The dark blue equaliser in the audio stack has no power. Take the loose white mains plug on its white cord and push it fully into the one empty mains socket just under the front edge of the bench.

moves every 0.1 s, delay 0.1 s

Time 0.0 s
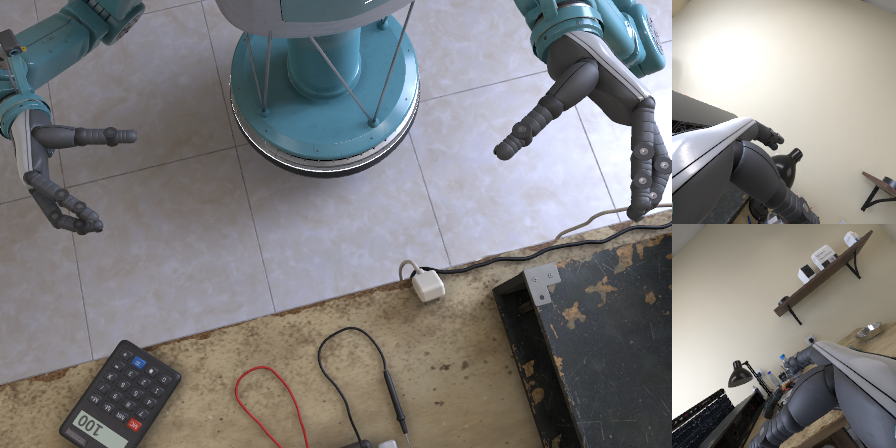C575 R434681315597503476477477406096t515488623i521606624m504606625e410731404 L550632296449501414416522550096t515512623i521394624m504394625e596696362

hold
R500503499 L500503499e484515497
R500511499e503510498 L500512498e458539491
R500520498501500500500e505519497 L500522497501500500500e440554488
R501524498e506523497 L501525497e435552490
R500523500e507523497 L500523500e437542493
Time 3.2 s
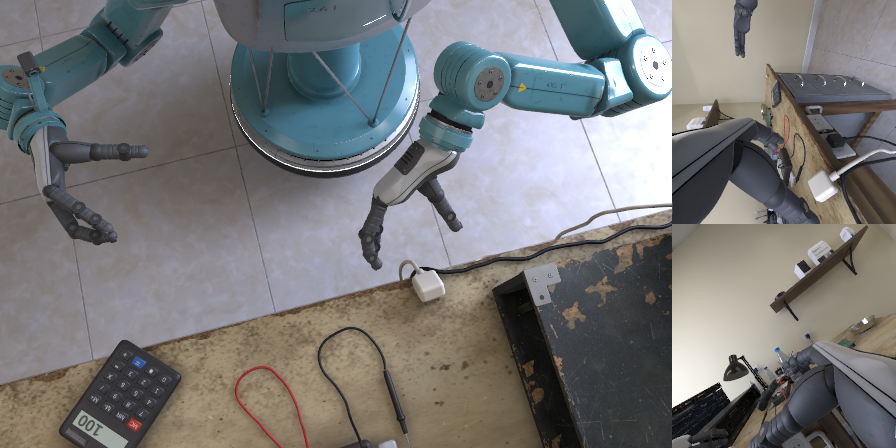C575 R434693315597503475477477406096t515488623i521606624m504606625e414744402 L526708301523570433593503536096t515512623i521394624m504394625e601703356

hold
hold
L502508494t500497501i500503501m500504500
L505516486501501500500t500496501i500505501m500505500
L507521482501502500500t500496501m500505500
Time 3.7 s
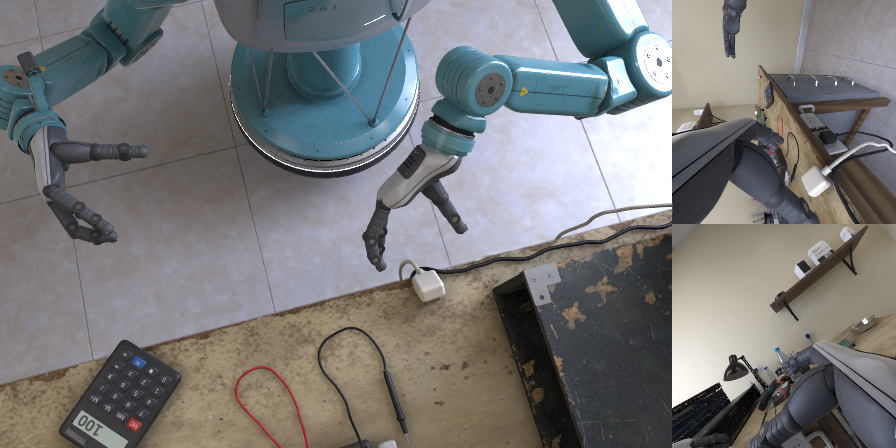C575 R434693315597503475477477406096t515488623i521606624m504606625e414744402 L528711300525570434594499535096t515512623i521395624m504394625e602703357

L506520483t500496501i500506500m500505500
L506518485500501500500t500494500i500505500m500505500
L505515486i500505500m500505500
L504512489t500496500i500505500m500505500
L503509492t500496500i500505500m500505500
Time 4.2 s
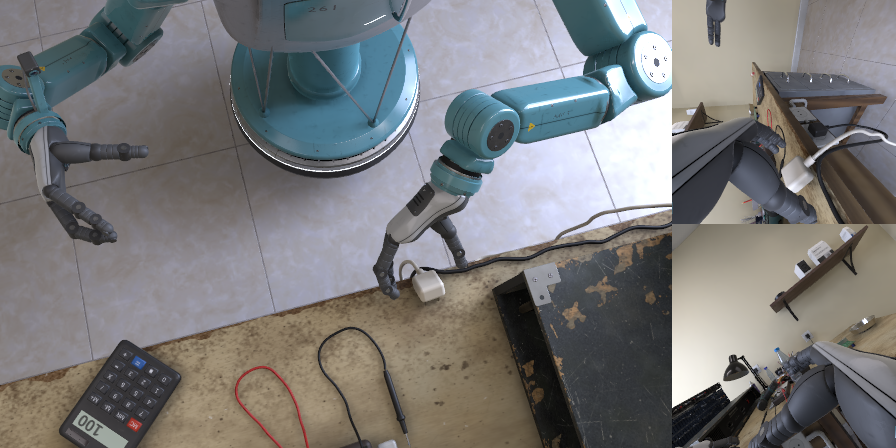C575 R434693315597503475477477406096t515488623i521606624m504606625e414744402 L531721291524571434595499533085t515503625i521404625m504403625e603707359

Lt500495500i500505500m500505500
Li500505500m500505500
L500500500t500496500i500505500m500505500
Lt500496500i500505500m500505500
Lt500495500i500505500m500505500
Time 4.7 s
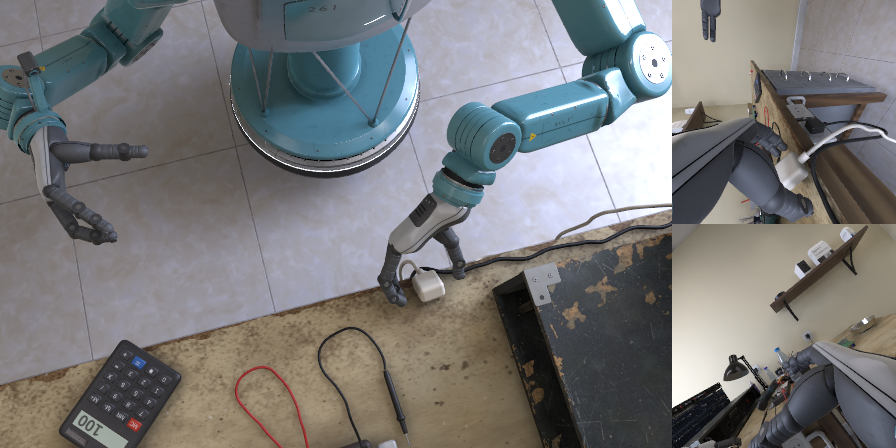C575 R434693315597503475477477406096t515488623i521606624m504606625e414744402 L532723289524571434595499533071t516497624i521412625m504410625e603708360

Li500505500m500505500
Lt500496500i500505500m500505500
Lt500496500i500505500m500505500
Lt500496500i500505500m500505500
Lt500496500i500505500m500505500
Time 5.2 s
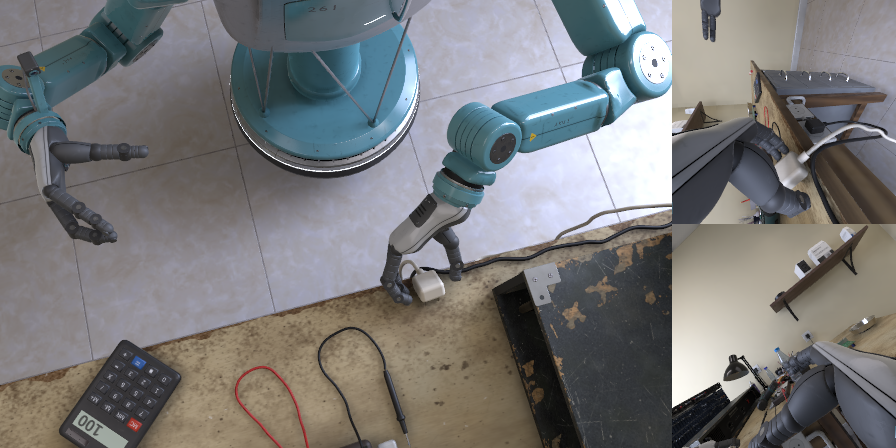C575 R434693315597503475477477406096t515488623i521606624m504606625e414744402 L532723289524571434595499533058t516492624i521419625m504418625e603708360

Lt500496500i500505500m500505500
Lt500496500i500505500m500505500
Lt500496500i500505500m500505500
Lt500495500i500505500m500505500
Lt500495500i500505500m500505500
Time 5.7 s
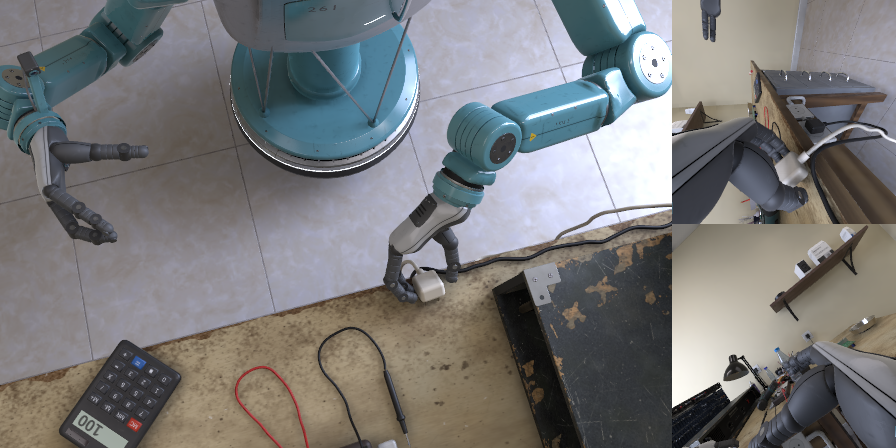C575 R434693315597503475477477406096t515488623i521606624m504606625e414744402 L532723289524571434595499533046t516486624i521426625m504424625e603708360

Lt500495500i500505500m500505500
Lt500495500i500505500m500505500
Lt500495500i500505500m500505500
Lt499500500i501500500m500505500
Lt500498500i500502500m499500500
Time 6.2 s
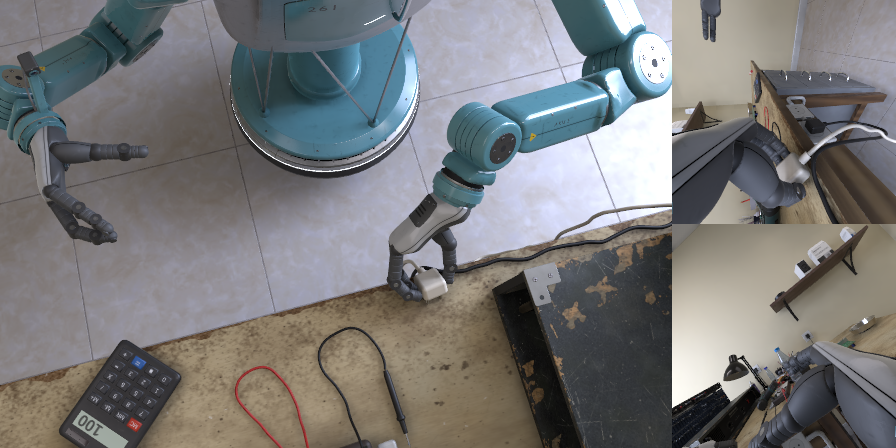C575 R434693315597503475477477406096t515488623i521606624m504606625e414744402 L532723289524571434595499533034t516481625i521432626m504432625e603708360

Lt500487498i500508498m500503499
Lt502475494i499515495m500506497
Lt502469490i499519493m501509496
Lt503471491i499519493
L499499501t503470491i499521493m500511496
L497493507
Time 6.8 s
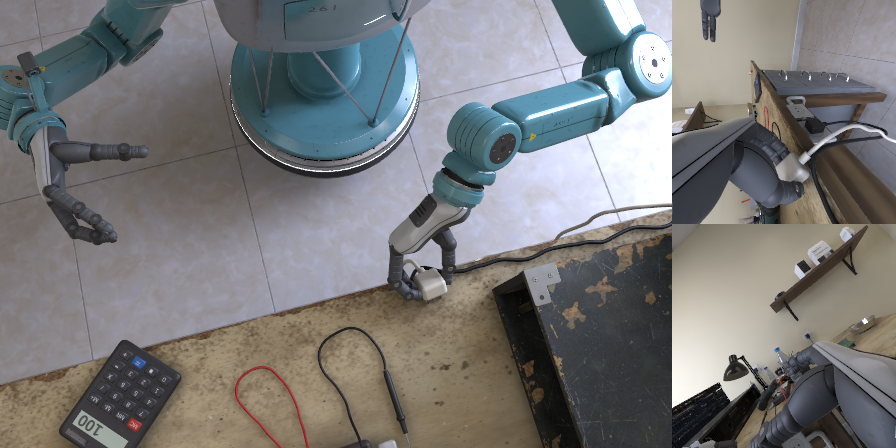C575 R434693315597503475477477406096t515488623i521606624m504606625e414744402 L532723289524571434595499533030t515478624i521433625m505433625e603708360

L493488514499500500500
L484490520495501498500
L474497522490501497500
L466505521486502496500
L462510519484502495500
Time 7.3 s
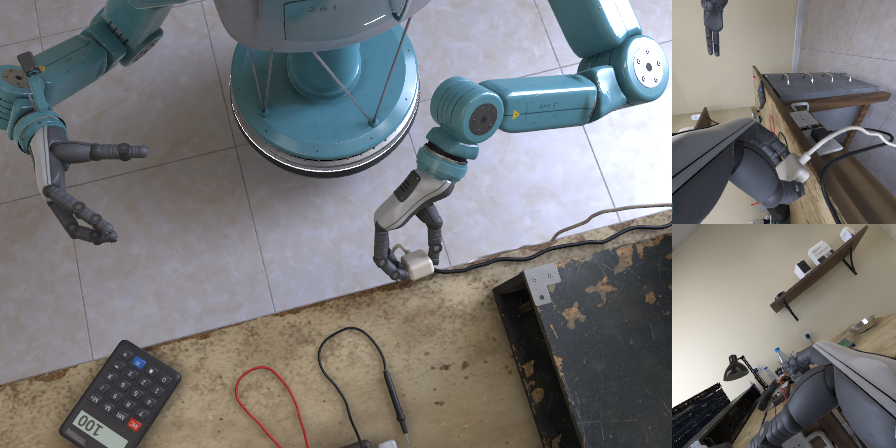C575 R434693315597503475477477406096t515488623i521606624m504606625e414744402 L527719295524567430595499532030t515479625i521434625m504434625e600709359

L460515517483502495500
L460518514483502495500
L461525504483502495500e470522502
L461532493483502495500e470520504
L462537487483502495500e469519506
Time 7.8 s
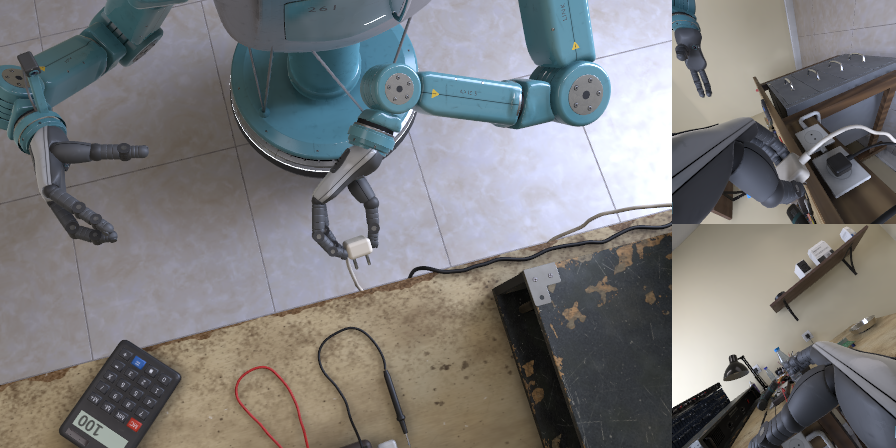C575 R434693315597503475477477406096t515488623i521606624m504606625e414744402 L504727303526539412596500529030t515479625i521434625m504434625e585722359

L464537486483503496500
L466536486484503496500
L469534486486503496500
L474528488488502496500e468518516
L480522490491501497500e472519520
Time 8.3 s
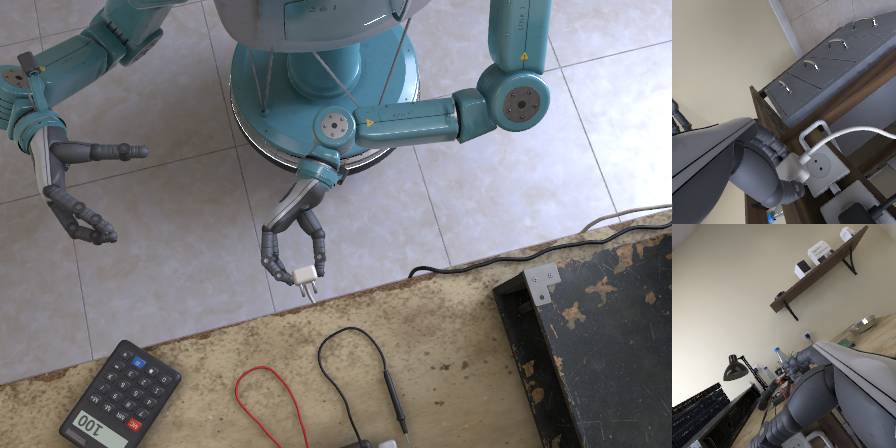C575 R434693315597503475477477406096t515488623i521606624m504606625e414744402 L485745296525509404597501525030t515479625i521434625m504434625e567731363

L489514494495501498500e483511513
hold
hold
hold
hold
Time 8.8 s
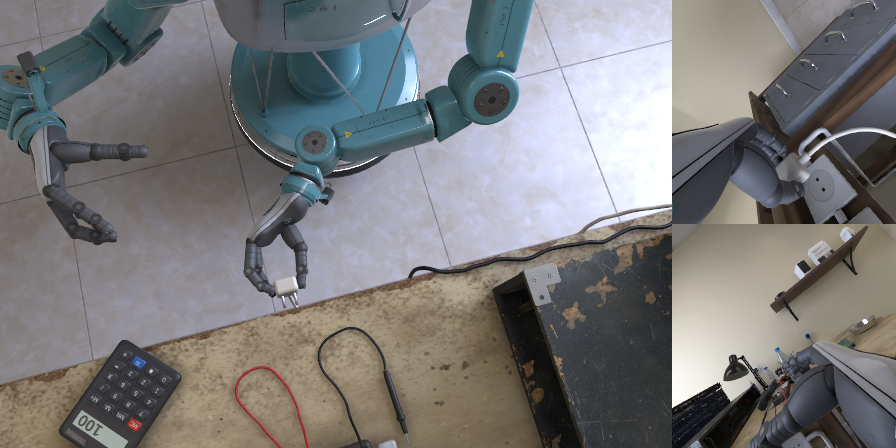C575 R434693315597503475477477406096t515488623i521606624m504606625e414744402 L480751294523500403597500523030t515479625i521434625m504434625e559736369

hold
L501500499
hold
hold
hold
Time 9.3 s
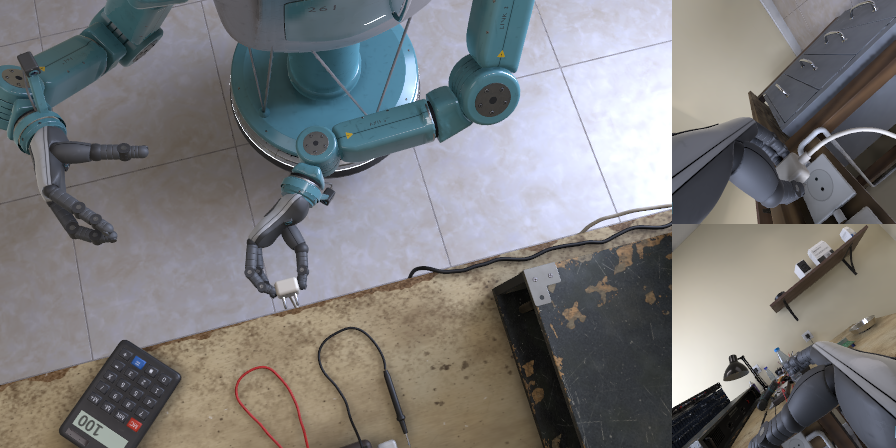C575 R434693315597503475477477406096t515488623i521606624m504606625e414744402 L480751294523500403597500523030t515479625i521434625m504434625e560736368

hold
hold
hold
L501500492
L503500484500499500500
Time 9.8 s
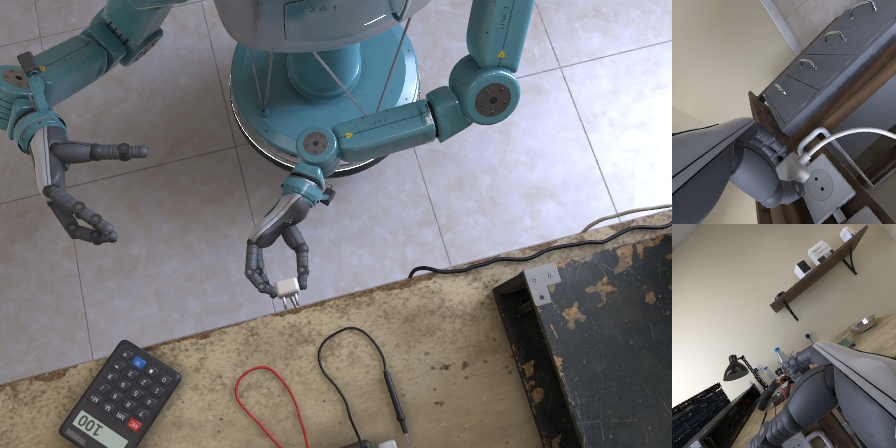C575 R434693315597503475477477406096t515488623i521606624m504606625e414744402 L480751293523500403597500523030t515479625i521434625m504434625e560736368

L503500480
L503500480500499500500
L503499480
L503500483
L503500487
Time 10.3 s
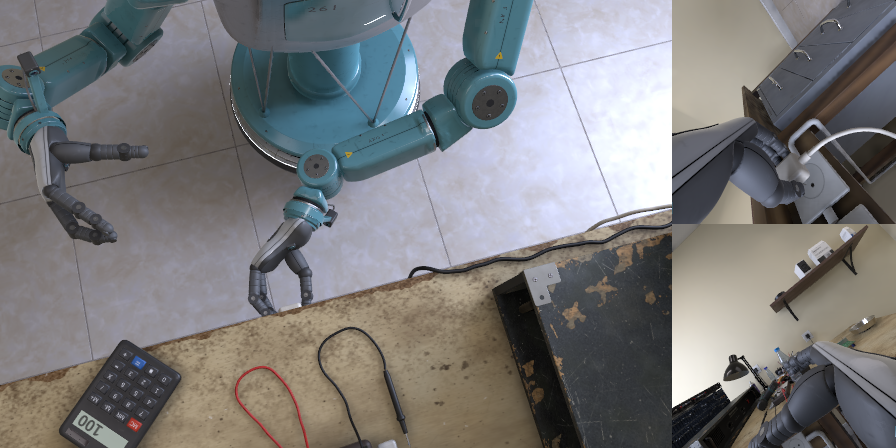C575 R434693315597503475477477406096t515488623i521606624m504606625e414744402 L481751284525500403597500525030t515479625i521434625m504434625e557733365

L503500490
L502499492
L501499494
L501500495
L501500496
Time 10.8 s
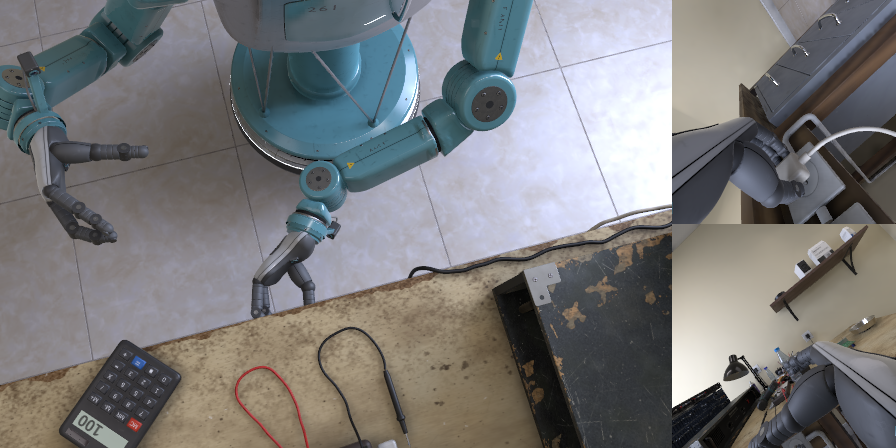C575 R434693315597503475477477406096t515488623i521606624m504606625e414744402 L483751278525500403597500525030t515479625i521434625m504434625e556731364

L502500496
L502500496
L502500496
hold
hold
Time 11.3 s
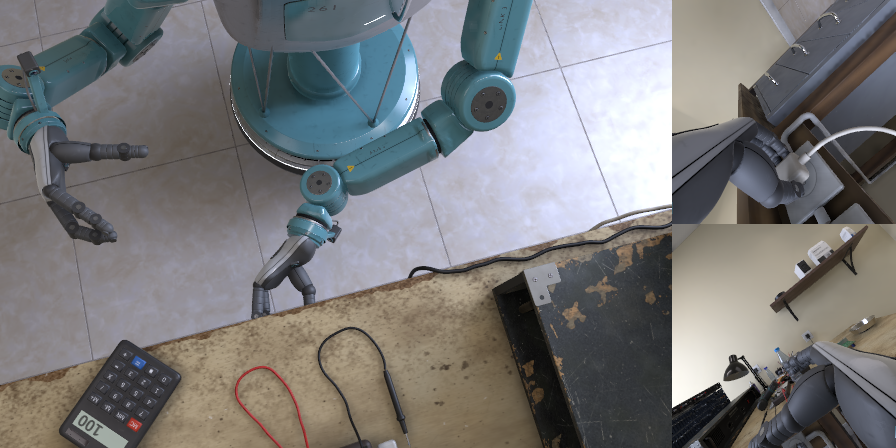C575 R434693315597503475477477406096t515488623i521606624m504606625e414744402 L483751277525500403597500525030t515479625i521434625m504434625e556731363

L502500495t504465488i499523492m501511496
L503500492t506456481i499529488m501515494
L504500491t506455480i499530487
L503500491t506454479i499532486m500517493
L504500490
L504500488
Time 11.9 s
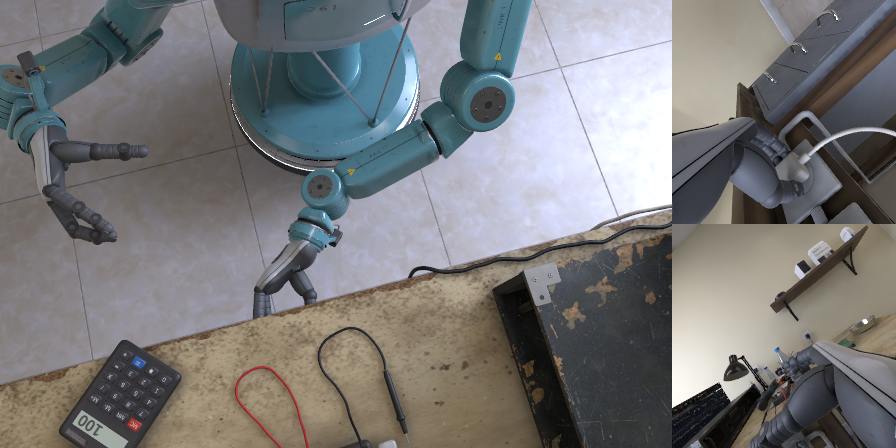C575 R434693315597503475477477406096t515488623i521606624m504606625e414744402 L483751275525500403597500525029t515478624i521434625m504434625e555730363

L505499486500499500500t506453479
L506499485
hold
L506499488
hold
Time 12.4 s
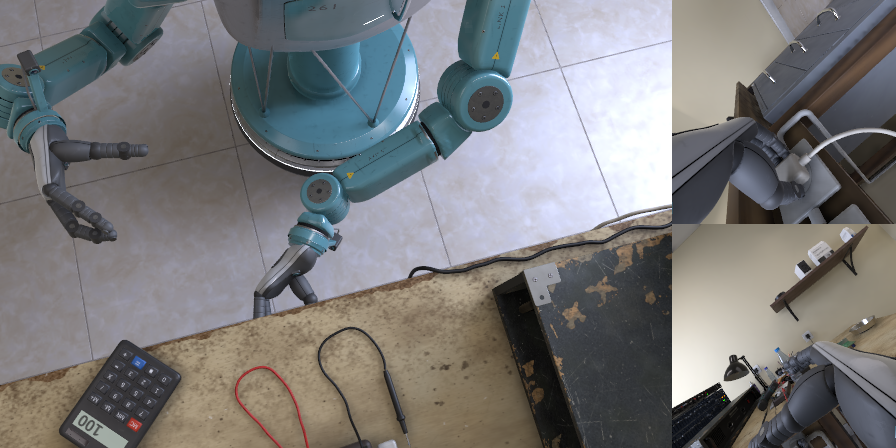C575 R434693315597503475477477406096t515488623i521606624m504606625e414744402 L483751273525500403597500525029t514480624i521437625m504436624e554729362

hold
L505499492
L504499496
L503499499
L502499502e503499498
hold
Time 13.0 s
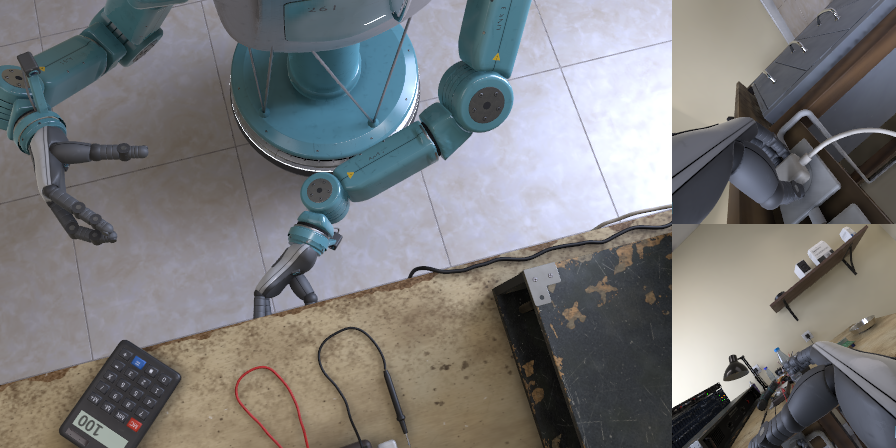C575 R434693315597503475477477406096t515488623i521606624m504606625e414744402 L483751274525500403597500525029t514480624i521436625m503435625e554730362

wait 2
Lt502474493i499516494m501508497
L502500500t499500500i500501500m500501500
Lt500501500i500499500m500499500
Lt500502500i500499500m500499500
Lt500502500i500499500m500498500
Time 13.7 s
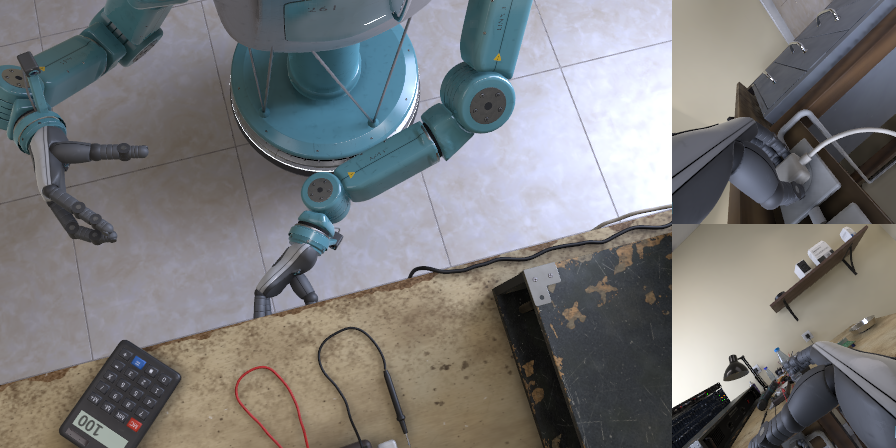C575 R434693315597503475477477406096t515488623i521606624m504606625e414744402 L483751274525500403597500525033t514482625i521434626m504434625e555729362

Li500498500m500498500
L501500500t500504499i500491499m500492499
L500500502t501507499i500485499m500485499
L498500508t501510500i500481499m500481500
L496500515t501513500i500483500m500482500
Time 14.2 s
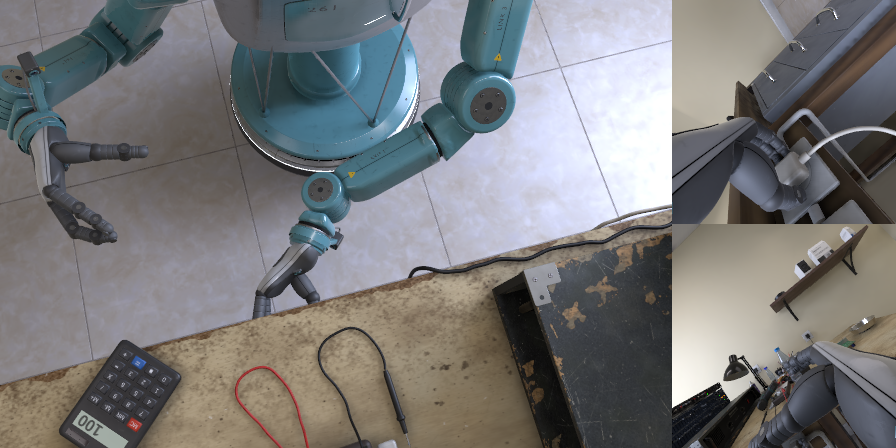C575 R434693315597503475477477406096t515488623i521606624m504606625e414744402 L484751274525500403597500525045t515486624i521425625m504425625e555729362

L494500522t500515500i500484500m500483500
L493500527t500517500i500488501m500484500
L492500533t500515498i500486499m500486500
L491500536t500510499e502511512
L491500534e501509511
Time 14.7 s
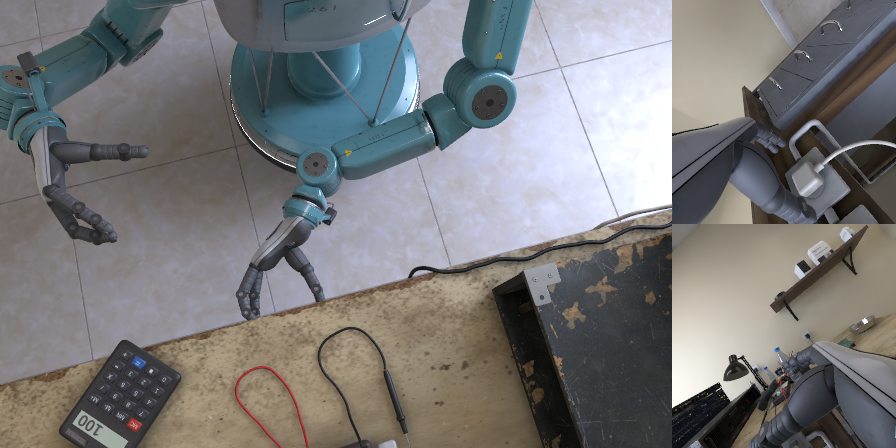C575 R434693315597503475477477406096t515488623i521606624m504606625e414744402 L481751287525500403597500525094t515508624i521400626m504398625e557734367

L492500529e499508510
L495500517
L498500506
hold
hold
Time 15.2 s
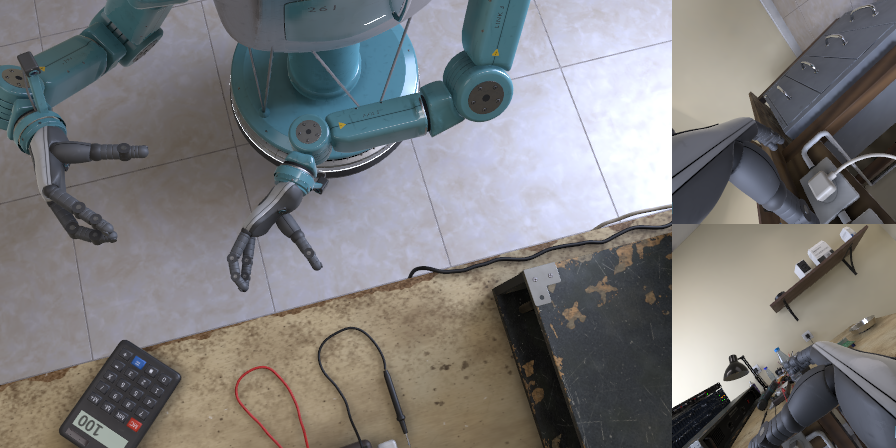C575 R434693315597503475477477406096t515488623i521606624m504606625e414744402 L478751298526500403597500526096t515512623i521394624m504394625e557737371

hold
hold
hold
L499500500
hold
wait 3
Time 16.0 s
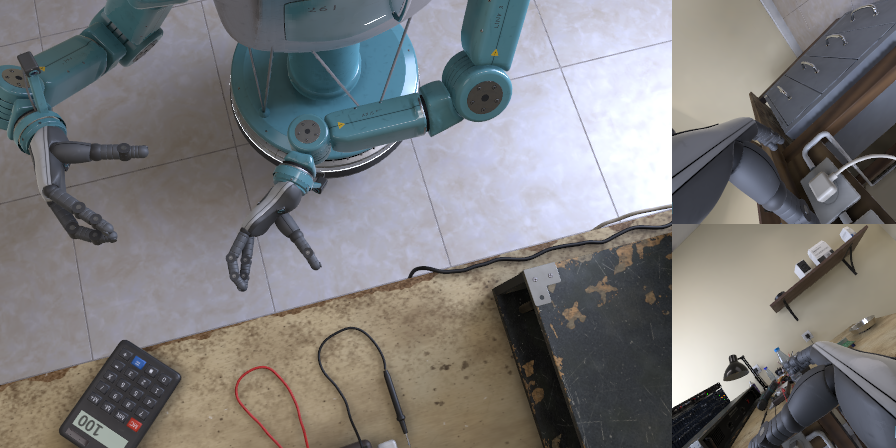C575 R434693315597503475477477406096t515488623i521606624m504606625e414744402 L477751299525500403597500525096t515512623i521394624m504394625e557737371

hold
hold
hold
hold
hold
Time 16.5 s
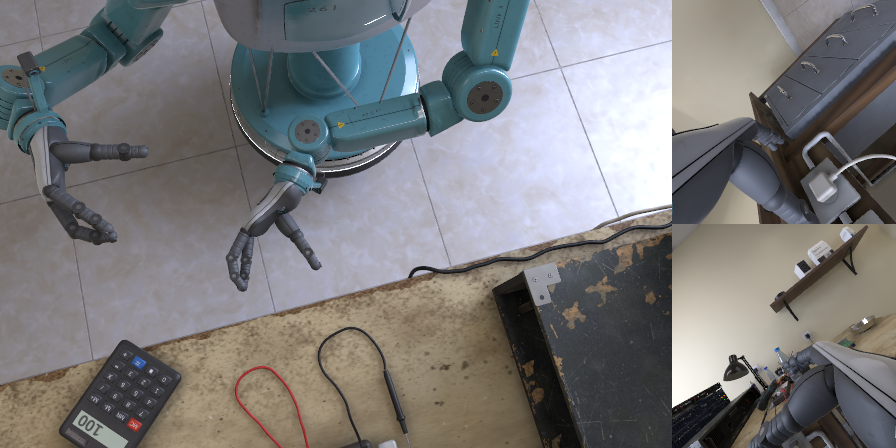C575 R434693315597503475477477406096t515488623i521606624m504606625e414744402 L477751299525500403597500525096t515512623i521394624m504394625e557737371

done
